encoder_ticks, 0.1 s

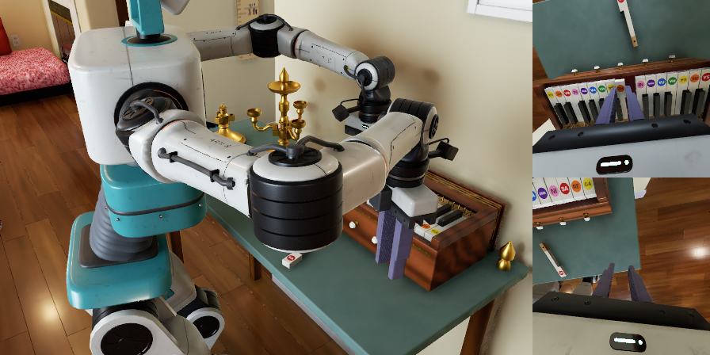R joints 114 71 -115 114 -84 85 41, 399 -350 148, 0 0 -100, 0 -100 0, 32. L joints 97 -6 -101 61 -79 79 83, 510 -88 134, 5 -5 -100, -30 95 -7, 21. Torso joints 327. Base. Camera 27 -876 658, 25 84 -48, 96 -29 -2
3342,2860,743,3342,1092,3018,2511,32,3153,1977,893,2738,1146,2946,2993,21,327,0,0,2048

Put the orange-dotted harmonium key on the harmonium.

3342,2860,744,3342,1092,3018,2511,32,3154,1977,893,2739,1145,2946,3000,36,326,0,0,2048
